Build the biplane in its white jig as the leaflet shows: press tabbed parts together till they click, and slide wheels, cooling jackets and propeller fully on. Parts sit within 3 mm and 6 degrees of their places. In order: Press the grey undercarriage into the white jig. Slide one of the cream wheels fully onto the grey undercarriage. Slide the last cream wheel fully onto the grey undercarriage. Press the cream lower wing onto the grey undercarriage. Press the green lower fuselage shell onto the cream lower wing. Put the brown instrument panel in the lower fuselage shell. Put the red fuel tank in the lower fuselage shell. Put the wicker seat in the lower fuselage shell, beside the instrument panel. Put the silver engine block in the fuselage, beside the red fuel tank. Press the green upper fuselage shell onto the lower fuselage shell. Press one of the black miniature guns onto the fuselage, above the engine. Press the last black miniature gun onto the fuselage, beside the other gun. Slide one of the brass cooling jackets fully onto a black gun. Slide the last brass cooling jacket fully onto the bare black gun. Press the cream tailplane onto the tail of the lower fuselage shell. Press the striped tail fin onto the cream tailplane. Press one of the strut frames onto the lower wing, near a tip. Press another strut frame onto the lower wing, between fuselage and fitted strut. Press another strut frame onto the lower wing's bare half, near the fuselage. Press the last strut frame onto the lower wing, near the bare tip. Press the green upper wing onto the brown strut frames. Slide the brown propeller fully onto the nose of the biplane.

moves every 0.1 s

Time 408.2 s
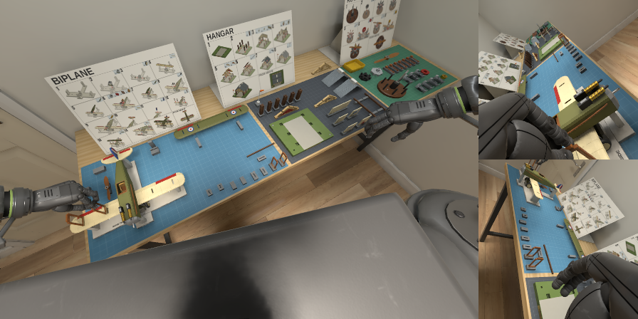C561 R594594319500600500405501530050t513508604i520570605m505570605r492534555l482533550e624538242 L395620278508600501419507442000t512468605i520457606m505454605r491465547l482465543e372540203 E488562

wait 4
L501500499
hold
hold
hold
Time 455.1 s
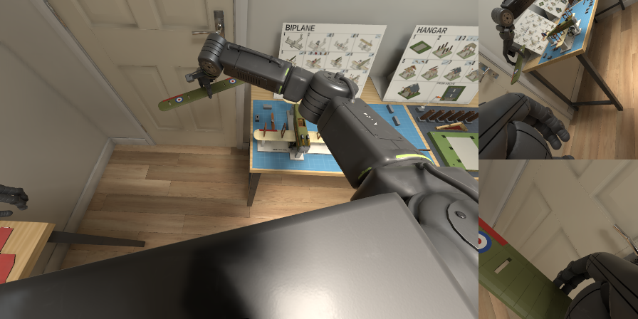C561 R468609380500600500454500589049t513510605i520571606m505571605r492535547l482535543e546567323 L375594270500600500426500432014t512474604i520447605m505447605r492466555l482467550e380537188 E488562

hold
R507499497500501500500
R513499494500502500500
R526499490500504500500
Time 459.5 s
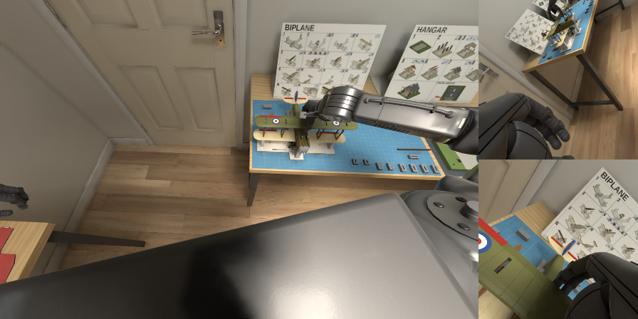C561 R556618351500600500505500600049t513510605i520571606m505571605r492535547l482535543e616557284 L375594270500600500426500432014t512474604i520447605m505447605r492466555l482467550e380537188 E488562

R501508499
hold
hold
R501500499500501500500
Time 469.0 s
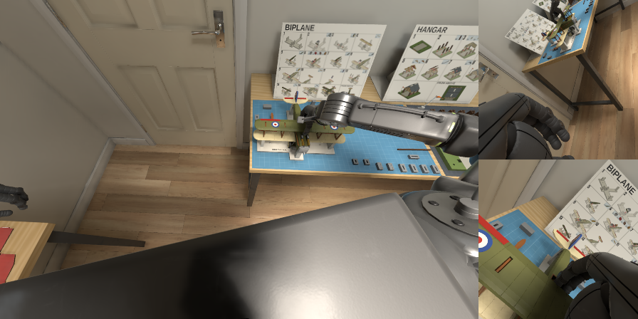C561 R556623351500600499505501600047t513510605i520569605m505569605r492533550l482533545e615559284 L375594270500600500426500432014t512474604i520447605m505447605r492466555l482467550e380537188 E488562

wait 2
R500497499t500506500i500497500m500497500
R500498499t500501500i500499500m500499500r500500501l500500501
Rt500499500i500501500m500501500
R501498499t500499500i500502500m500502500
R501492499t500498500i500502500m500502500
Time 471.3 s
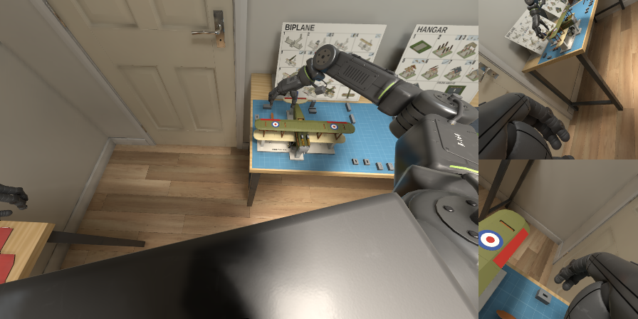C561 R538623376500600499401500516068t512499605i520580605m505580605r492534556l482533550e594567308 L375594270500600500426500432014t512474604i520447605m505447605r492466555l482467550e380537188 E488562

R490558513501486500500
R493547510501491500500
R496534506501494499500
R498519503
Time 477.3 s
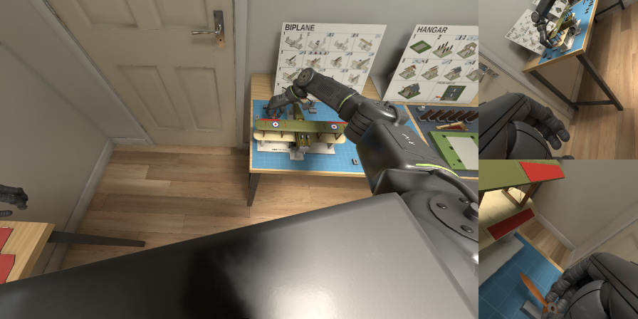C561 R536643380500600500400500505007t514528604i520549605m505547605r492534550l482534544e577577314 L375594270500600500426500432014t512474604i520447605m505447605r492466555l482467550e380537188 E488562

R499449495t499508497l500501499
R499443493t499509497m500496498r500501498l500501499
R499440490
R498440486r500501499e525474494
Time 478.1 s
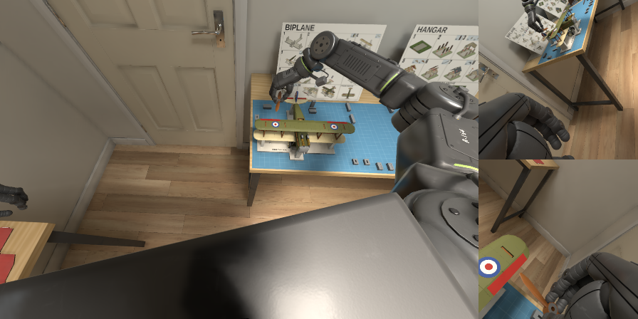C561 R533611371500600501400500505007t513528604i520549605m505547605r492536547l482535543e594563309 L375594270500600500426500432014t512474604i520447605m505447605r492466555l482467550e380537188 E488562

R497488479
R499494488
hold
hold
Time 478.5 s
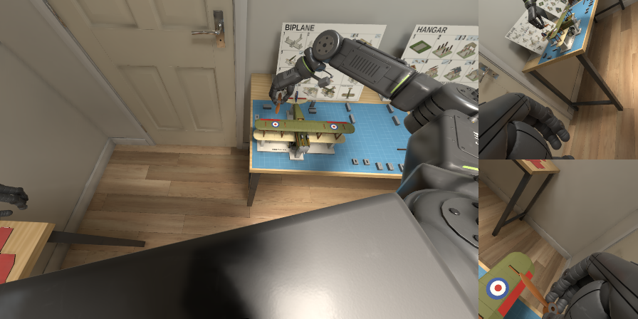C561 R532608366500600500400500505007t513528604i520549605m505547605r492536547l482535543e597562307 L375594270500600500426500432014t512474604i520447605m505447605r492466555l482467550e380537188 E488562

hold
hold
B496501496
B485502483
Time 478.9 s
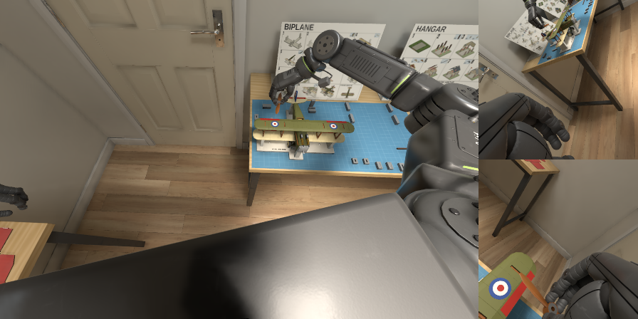C562 R532609365500600500400500504007t513528604i520549605m505547605r492536547l482535543e597562307 L375594270500600500426500432014t512474604i520447605m505447605r492466555l482467550e380537187 E488562

B470505467
B456507452
B448509443
B446510440
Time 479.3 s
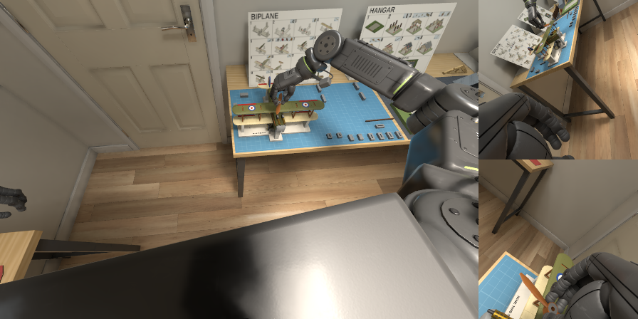C561 R532608365500600500400500505007t513528604i520549605m505547605r492536547l482535543e595562311 L375594269499600500426500432014t512474604i520447605m505447605r492466555l482467550e380537187 E488562

B449509444
B459507454
B473505469
B488502487
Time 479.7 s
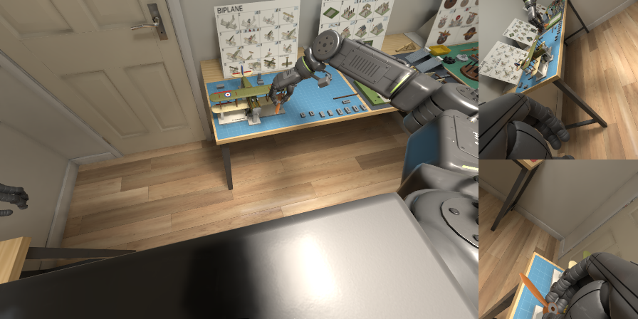C561 R532608367500600500400500505007t513528604i520549605m505547605r492536547l482535543e597562310 L375594271500600500426500432014t512474604i520447605m505447605r492466555l482467550e379537190 E488562

hold
hold
hold
hold
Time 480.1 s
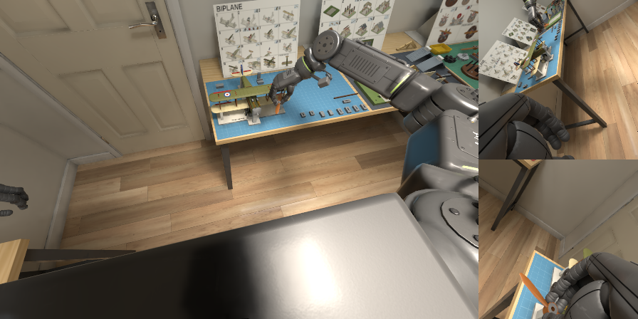C562 R532609366500600500400500504007t513528604i520549605m505547605r492536547l482535543e597562306 L375594270500600500426500432014t512474604i520447605m505447605r492466555l482467550e380537187 E488562

hold
hold
hold
hold
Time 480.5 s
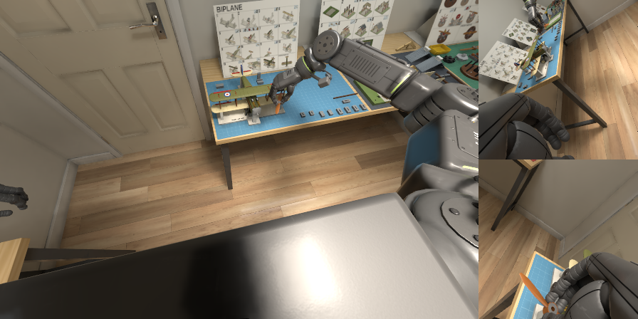C561 R532608366500600500400500504007t513528604i520549605m505547605r492536547l482535543e597562307 L375594270500600500426500432014t512474604i520447605m505447605r492466555l482467550e380537188 E488562

R500501499502498498500
R499501498504495496500
R497503497508490492500
R495506497512485488500
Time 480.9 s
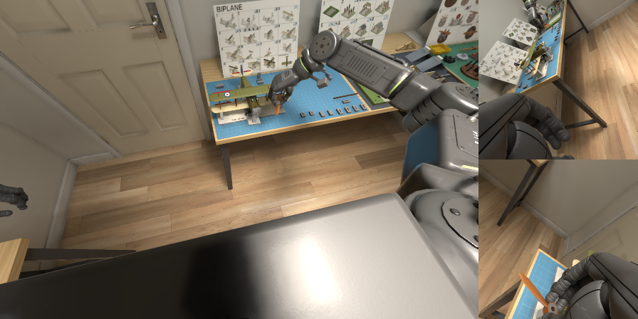C561 R532609366505600505400505498007t513528604i520549605m505547605r492536547l482535543e597562307 L375594270500600500426500432014t512474604i520447605m505447605r492466555l482467550e380537188 E488562

R492510496516479484500
R490512496519475480500
R489513495521473478500
R490513495523472477500
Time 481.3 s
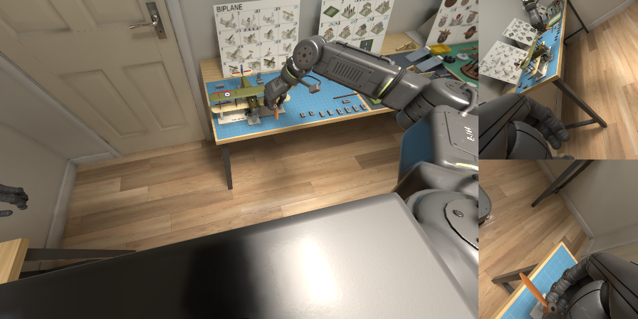C561 R529613365522593529408529475007t513528604i520549605m505547605r492536547l482535543e594561309 L375594270500600500426500432014t512474604i520447605m505447605r492466555l482467550e380537188 E488562

R491514495523471477500
R491515495523471477500
R491515495523471477500
R491515495523471477500
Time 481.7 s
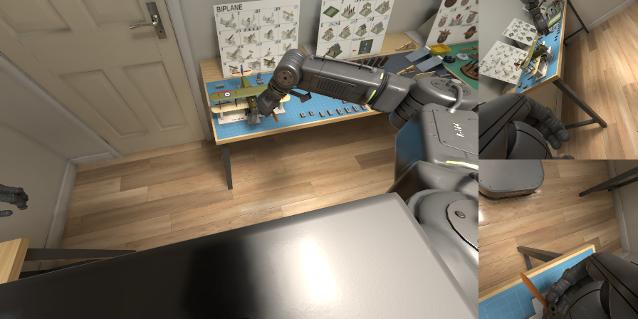C561 R527618365529575560430559460007t513528604i520549605m505547605r492536547l482535543e591562311 L375594270500600500426500432014t512474604i520447605m505447605r492466555l482467550e380537188 E488562

R492515495523471477500e490502506
R492515495523472477500e490502506
R493516495522472477500
R494516496522471477500
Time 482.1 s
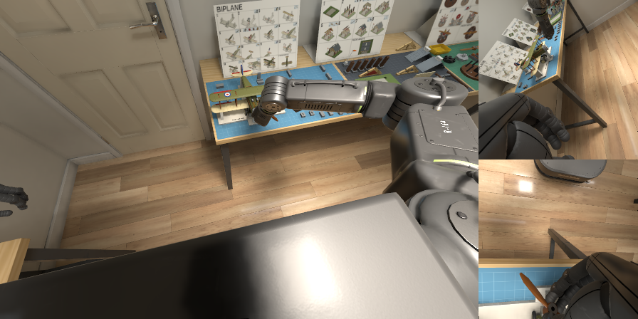C561 R524622365522549584462584461007t513528604i520549605m505547605r492536547l482535543e588563313 L375594270500600500426500432014t512474604i520447605m505447605r492466555l482467550e380537188 E488562

R494516496522471477500
R494516496523471477500
R494516497523471477500
R495516497523471477500
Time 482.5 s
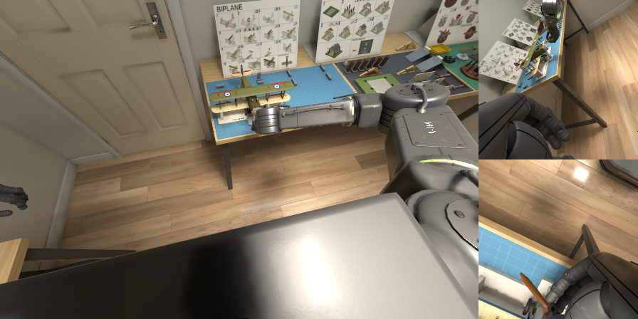C561 R521626365502523597496597477007t513528604i520549605m505547605r492536547l482535543e586566314 L375594270500600500426500432014t512474604i520447605m505447605r492466555l482467550e380537188 E488562

R495516499521473479500
R496515501519476481500
R496514506514483487500
R496513509508490492500
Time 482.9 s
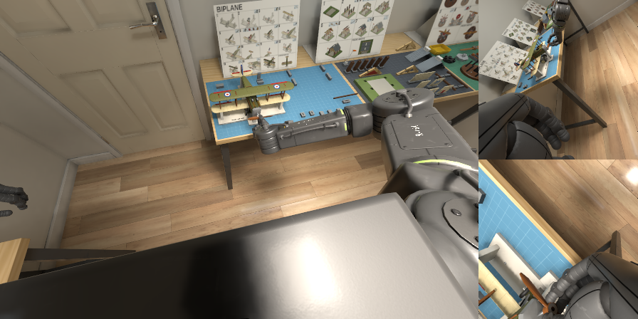C561 R519631366480505598519598499007t513528604i520549605m505547605r492536547l482535543e584569314 L375594270500600500426500432014t512474604i520447605m505447605r492466555l482467550e380537188 E488562

R498510508
hold
hold
hold
hold
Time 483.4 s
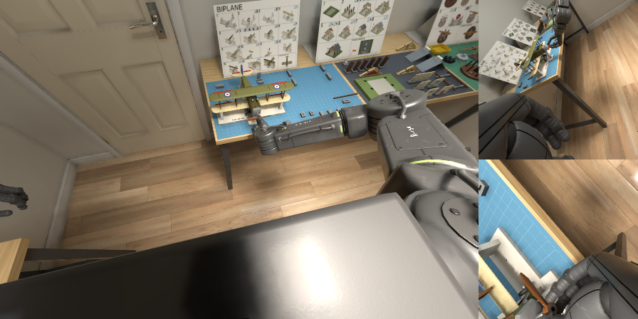C561 R518633368478504597521598501007t513528604i520549605m505547605r492536547l482535543e582571314 L375594270500600500426500432014t512474604i520447605m505447605r492466555l482467550e380537188 E488562

R501499500
hold
hold
R502499500
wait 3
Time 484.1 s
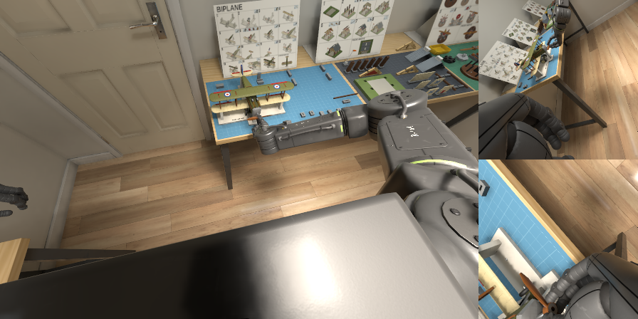C561 R518633368478504597521598501007t513528604i520549605m505547605r492536547l482535543e583571314 L375594270500600500426500432014t512474604i520447605m505447605r492466555l482467550e380537188 E488562

Rt501509498
hold
R500500501
R499500503501500500500
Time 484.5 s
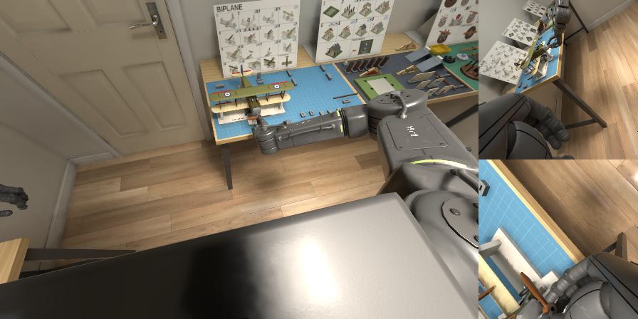C561 R518633368478504597521598501007t513528604i520549605m505547605r492536547l482535543e583571314 L375594270500600500426500432014t512474604i520447605m505447605r492466555l482467550e380537188 E488562

R499500503
hold
R501499501
R501499502
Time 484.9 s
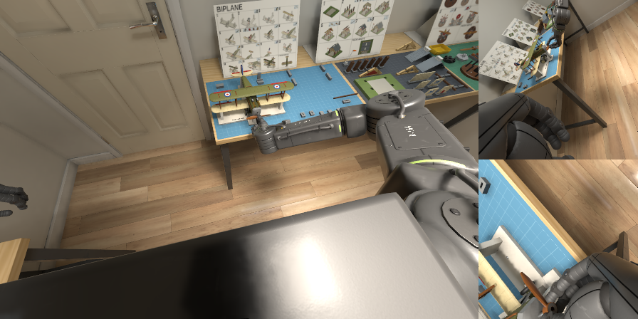C561 R518633369478503597521598501007t513528604i520549605m505547605r492536547l482535543e582571314 L375594270500600500426500432014t512474604i520447605m505447605r492466555l482467550e380537188 E488562

R500499503
R500500504
R500500503
hold
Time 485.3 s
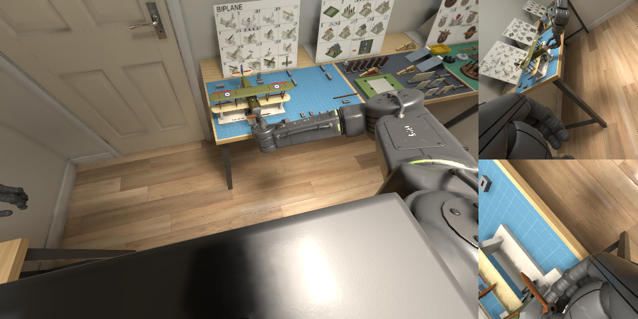C561 R517633370478503597521598502007t513528604i520549605m505547605r492536547l482535543e581571315 L375594270500600500426500432014t512474604i520447605m505447605r492466555l482467550e380537188 E488562

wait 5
R501500499
hold
hold
hold
R500500502502500500500t499509497i500496499
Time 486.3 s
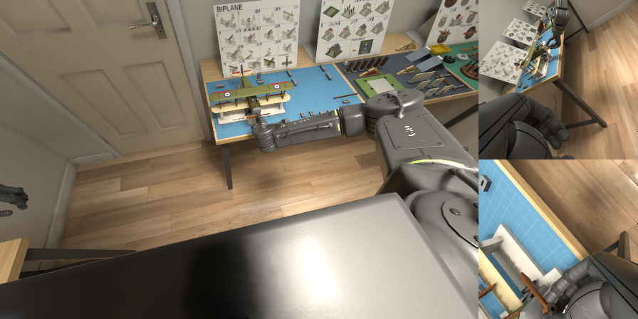C561 R517633370478503597521598502007t513528604i520549605m505547605r492536547l482535543e581571315 L375594270500600500426500432014t512474604i520447605m505447605r492466555l482467550e380537188 E488562

R499500505503500499500
R499500506504500499500
R499500506
R500500505
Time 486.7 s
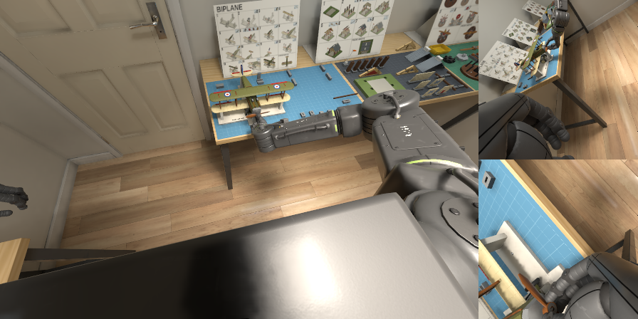C561 R517633372478500598522598505006t513529604i520549605m505547605r492536547l482535543e580572315 L375594270500600500426500432014t512474604i520447605m505447605r492466555l482467550e380537188 E488562

R500500504
hold
hold
hold
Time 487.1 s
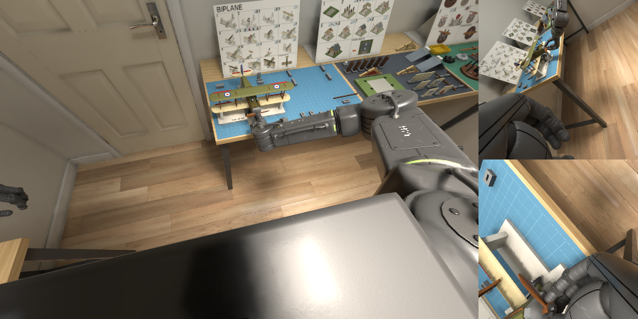C561 R517633373478500598522597505006t513528604i520548605m505547605r492536547l482535543e579572315 L375594270500600500426500432014t512474604i520447605m505447605r492466555l482467550e380537188 E488562

R501500501
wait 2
Rt500505498i500498499m500498499
R501500500t500501500i500501500m500500501
Rt500499500m500501500
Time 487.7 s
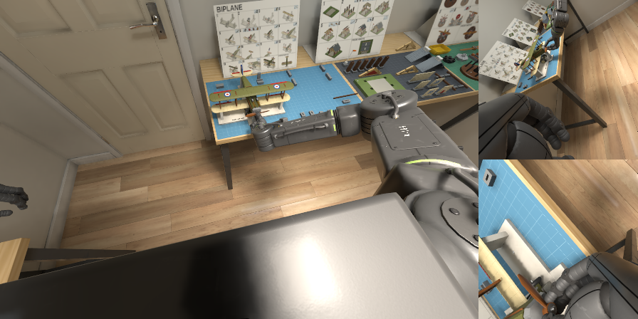C561 R517633373478500597522597505007t513527604i520548605m505546605r492536547l482535543e579572315 L375594270500600500426500432014t512474604i520447605m505447605r492466555l482467550e380537188 E488562

Rt500499500i500502500m500502500
Rt500498500i500503500m500504500
R501499498t500498500i500504500m500504500
R502499494t500494500i500509501m500511501r500500501l500500502
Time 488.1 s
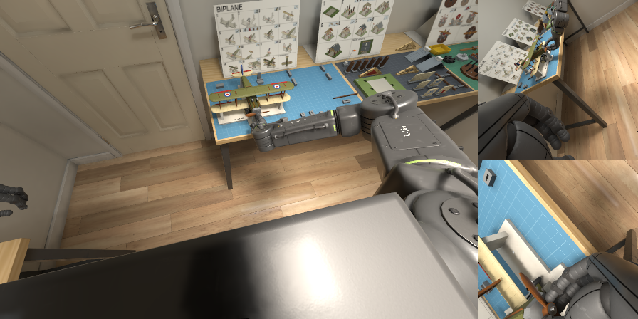C561 R517633373478500598522597505013t513525605i520551605m505549605r492536547l482535543e579572315 L375594270500600500426500432014t512474604i520447605m505447605r492466555l482467550e380537188 E488562

R504499488t500496500r500498505l500499503
R508499479i500504500m500506500r500499504l500498505
R513498472m500501500
R524494469r500500502l500500502
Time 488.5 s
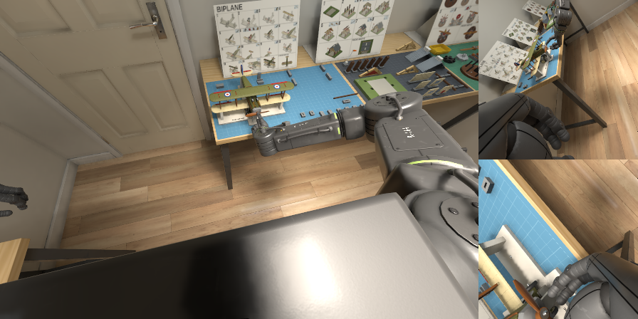C561 R518633368478500597522597505024t512521605i520558605m505558605r492535551l482533547e582572314 L375594270500600500426500432014t512474604i520447605m505447605r492466555l482467550e380537188 E488562

R535491471l500500501e533489484
R544488473r500500502l501500501
R548486475r500500502l501499502
R548486476l500500501
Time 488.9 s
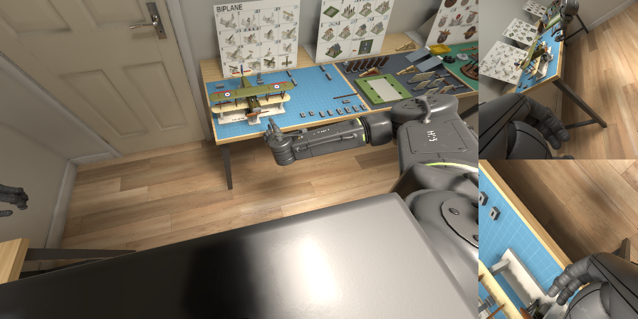C561 R531630359478500597522597505024t512521605i520558605m505558605r492534554l482533549e594568307 L375594270500600500426500432014t512474604i520447605m505447605r492466555l482467550e380537188 E488562

R545487479l500500501
R535489483r500500501
R525492488
R514495493
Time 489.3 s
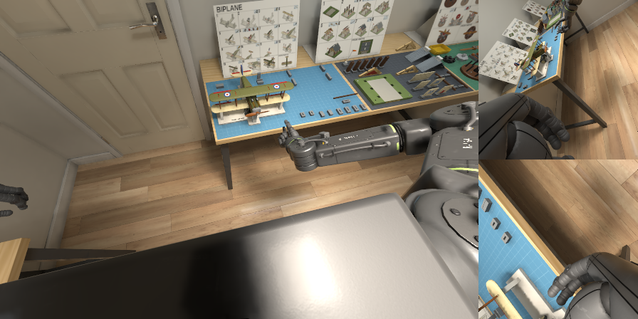C561 R542626354478500597522598505024t512521605i520558605m505558605r492534555l482533550e605564299 L375594270500600500426500432014t512474604i520447605m505447605r492466555l482467550e380537188 E488562

hold
hold
hold
hold
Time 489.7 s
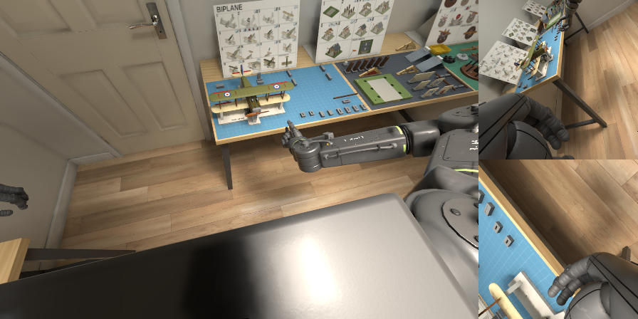C561 R544626353478500597522597505024t512521605i520558605m505558605r492534555l482533550e606563297 L375594270500600500426500432014t512474604i520447605m505447605r492466555l482467550e380537188 E488562

hold
R501500499
hold
hold
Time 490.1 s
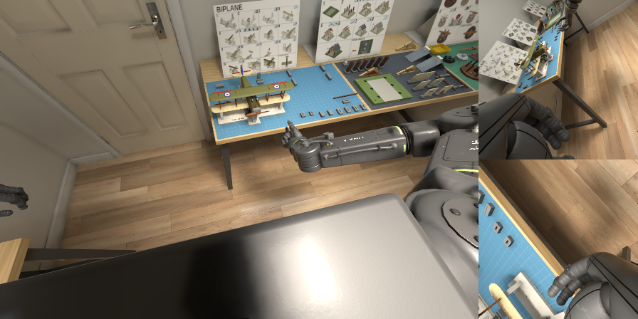C561 R544626352478500598522597505024t512521605i520558605m505558605r492534555l482533550e606563297 L375594270500600500426500432014t512474604i520447605m505447605r492466555l482467550e380537188 E488562

hold
hold
hold
hold
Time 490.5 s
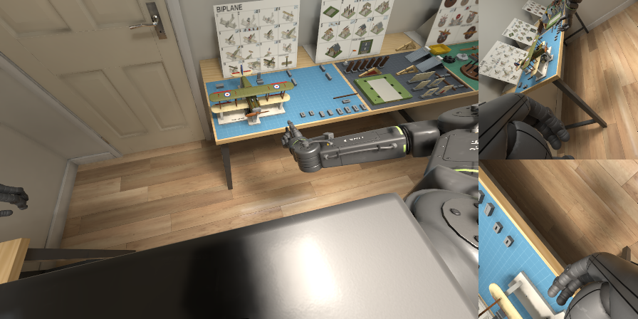C561 R544626352478500598522597505024t512521605i520558605m505558605r492534555l482533550e606563297 L375594270500600500426500432014t512474604i520447605m505447605r492466555l482467550e380537188 E488562

done
